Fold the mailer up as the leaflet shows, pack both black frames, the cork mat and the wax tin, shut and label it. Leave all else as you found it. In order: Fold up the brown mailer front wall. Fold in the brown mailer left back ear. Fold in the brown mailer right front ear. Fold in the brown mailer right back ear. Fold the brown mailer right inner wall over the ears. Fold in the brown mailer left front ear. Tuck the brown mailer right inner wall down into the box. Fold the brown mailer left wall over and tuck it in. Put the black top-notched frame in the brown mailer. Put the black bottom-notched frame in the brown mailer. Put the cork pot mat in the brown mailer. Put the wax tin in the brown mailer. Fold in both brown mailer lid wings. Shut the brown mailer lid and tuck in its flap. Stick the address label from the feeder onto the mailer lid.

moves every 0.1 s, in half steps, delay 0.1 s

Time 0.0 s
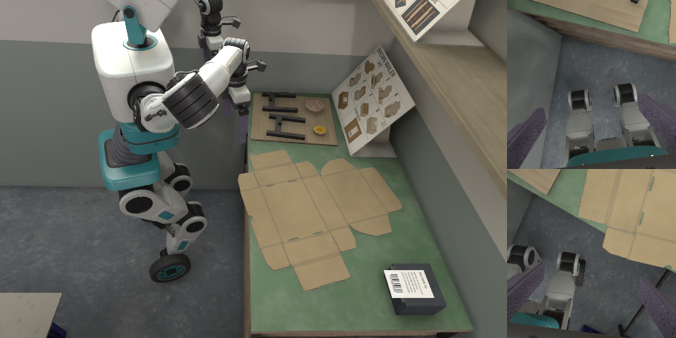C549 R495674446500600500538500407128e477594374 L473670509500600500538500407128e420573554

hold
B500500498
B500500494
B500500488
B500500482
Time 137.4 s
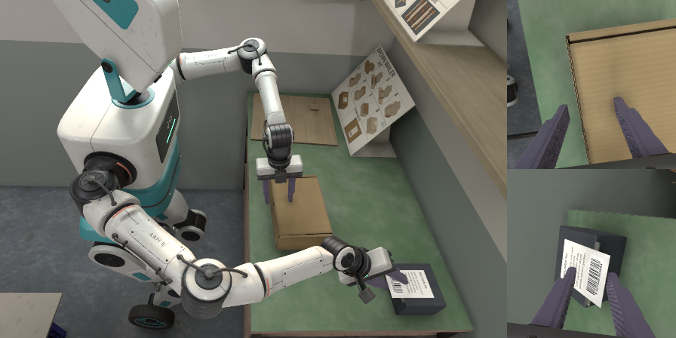C549 R609704333577564503436577498043e488647305 L533708400511599496599490508063e508625474

R500502500500500500460
R503502501500500500460
R503502501500500500460
R500500500500500500465
hold
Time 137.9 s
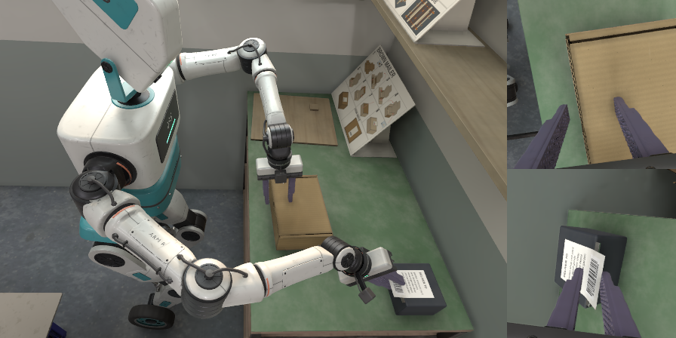C549 R609705334577564503436577498004e488647305 L533708400511599496599490508063e508625474

hold
hold
hold
R490490499 L498490501
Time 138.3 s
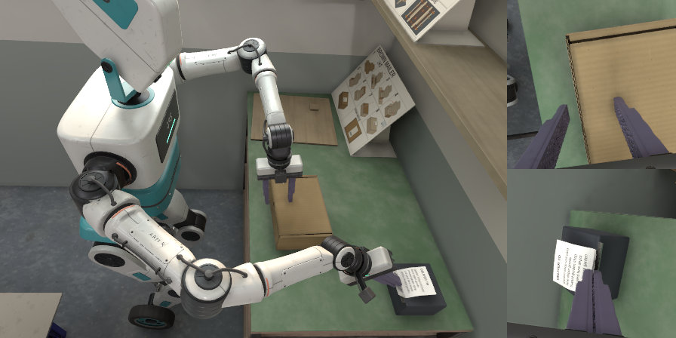C549 R609704334577563503437577498000e488647305 L533708400511599496599490508063e508625474

R481472500 L499472503499498503495
R477448500 L509456506498490501500
R471440499 L513454513497480499491
R465434500 L521468522495466499500
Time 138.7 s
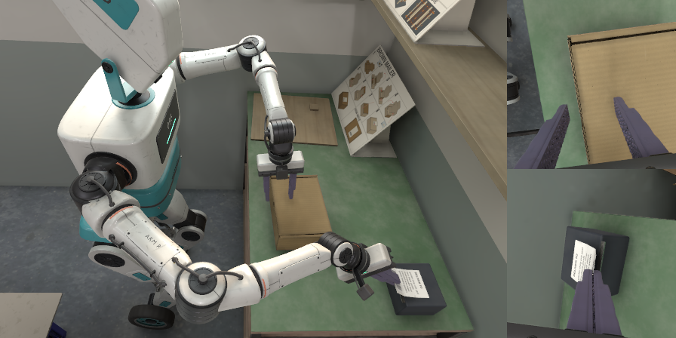C549 R605696334577564503436577498000e484643300 L534701401510599495599491513063e507622476

R458432507 L527482528495456499491
R451442523 L534490536495448499500
R443460542e481474484 L536492539493442497496
R438480564500498500500 L537492541492440495500
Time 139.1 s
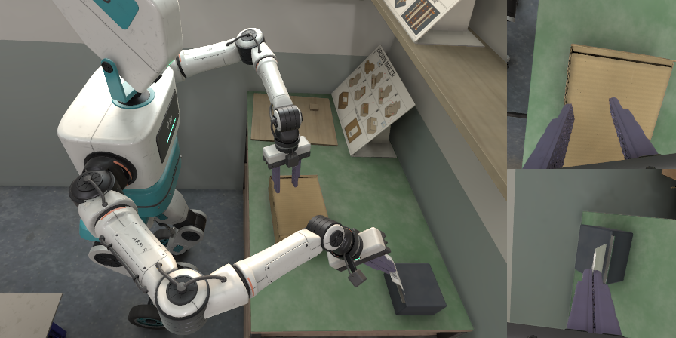C549 R595683337577564502436577498000e479637295 L540697408513599495588491547046e506620482

R430494580 L537490541493440497496
R427500587501498502500 L538490540493440497500
R429502590 L537492541493440497496
R427502591500496500500 L536492539493440497500
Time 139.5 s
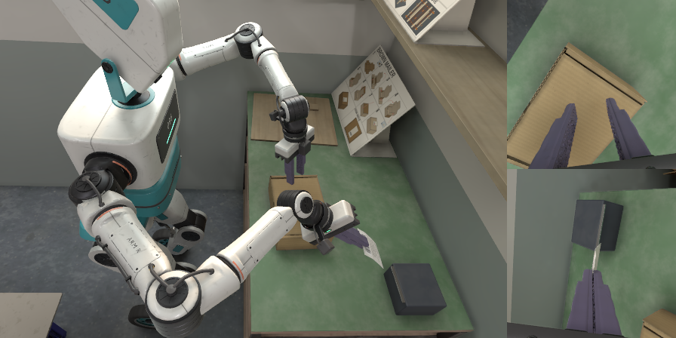C549 R579681354577564504436577497000e479636295 L548695417517598497557493582038e505618487

R427502591e521488522 L536492539493440497497
R428502589 L536492539493440497500e493488511
R428504589501498502500 L536492539493442497500
R429502588501496502500 L531492532493450497500
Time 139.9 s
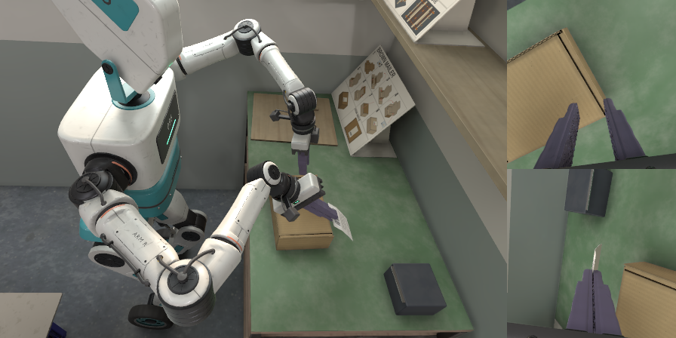C549 R563681374577564505437577496000e485633302 L556693426520598500515497599035e503616489

R434504580 L522496524496464498500
R450502563 L513498513499480498500
R464502545500498500500
R481502523
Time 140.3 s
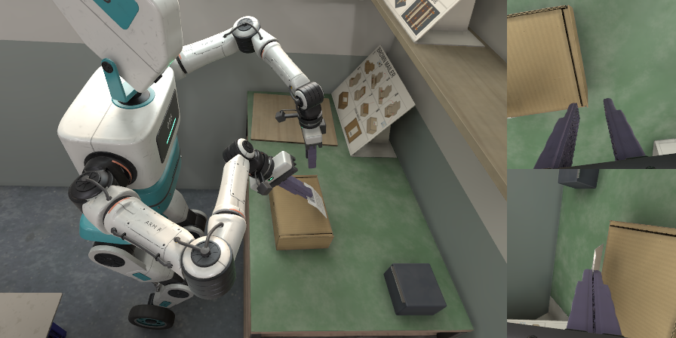C549 R550682390577564506436577495000e492632312 L560692430521598502491500600035e503616489

hold
hold
hold
R496518498 L498502482
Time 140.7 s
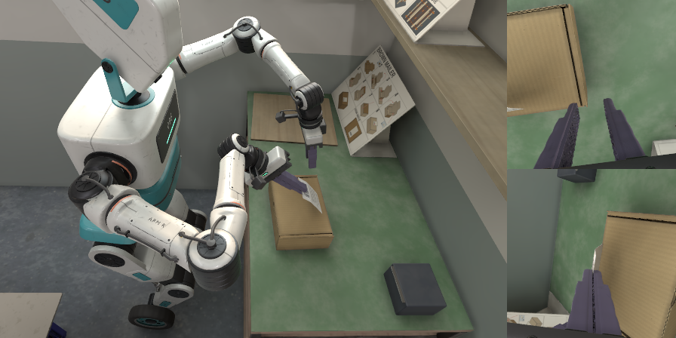C549 R549682392577564507436577495000e492632312 L560693430521598502491500600035e503616489

R489538497 L500502462
R481550495 L503506440
R472550496 L504508425
R470552497 L503508416
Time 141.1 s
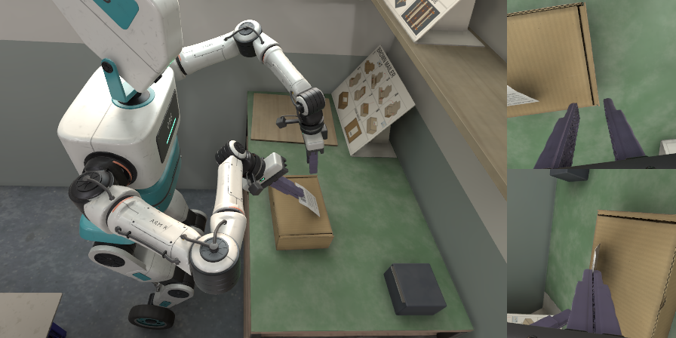C549 R545690391577564507436577495000e493638312 L561694420521598502492499600035e506618478

R471554499 L501506413
R480548498 L502508415
R487540498 L504508418
R493524500 L503514432497502499500
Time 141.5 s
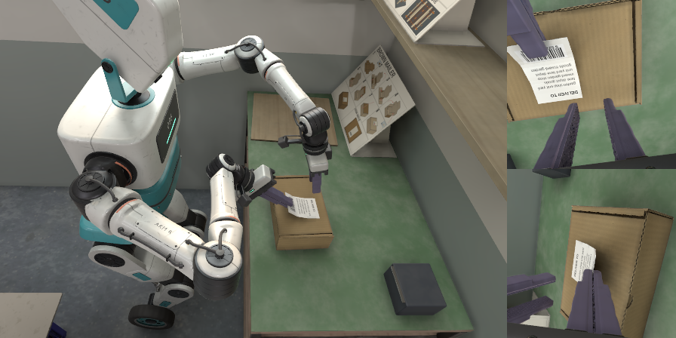C549 R540701390577564507436577495000e493644312 L561695402521598503491499600035e506622460

L501520452
L502530473499500498500
L502538487
L500542496
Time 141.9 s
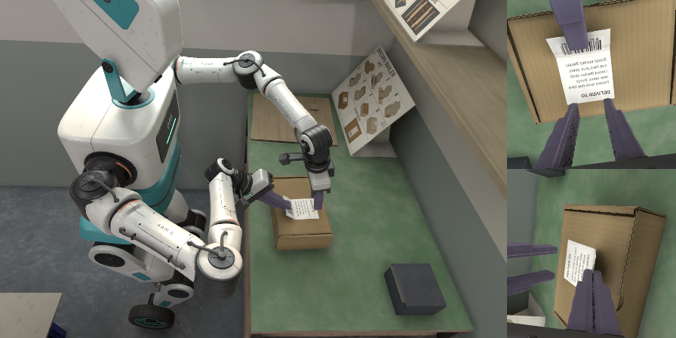C549 R540703390577564507437577495000e493645312 L562701392521598502492500600035e506627453

R500498500500500500526 L500534500
R505492501 L500520500
R513484502
hold
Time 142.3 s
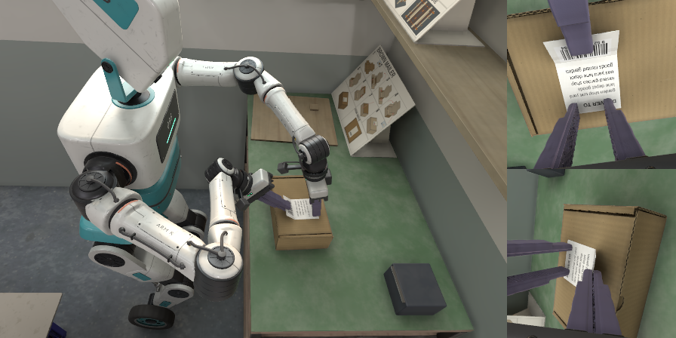C549 R540702390576564506436577495001e493644312 L562705392522598502492500600035e506629453

R500494500500500500504
R483502499500500504500
R465506496499500510482e500492496
R445510494498500513500e501492497
